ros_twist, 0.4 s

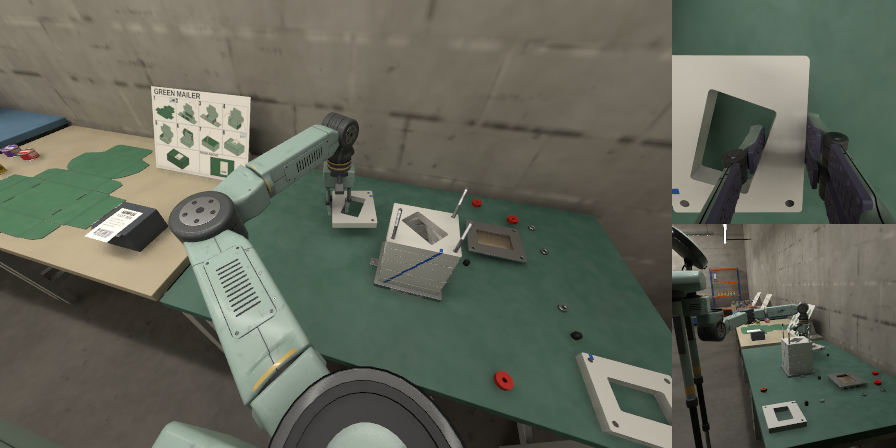R 779 175 70, 1 1 -100, -28 96 1, 37. Base. Camera 234 23 570, 67 20 -71, 28 -96 0

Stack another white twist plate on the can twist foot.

twist: {linear: {x: -0.020, y: -0.060, z: 0.102}, angular: {x: 0.00, y: 0.00, z: 1.40}}
gripper: {position: 0.000}
cmd_vel: {linear: {x: 0.000, y: 0.000}, angular: {z: 0.000}}
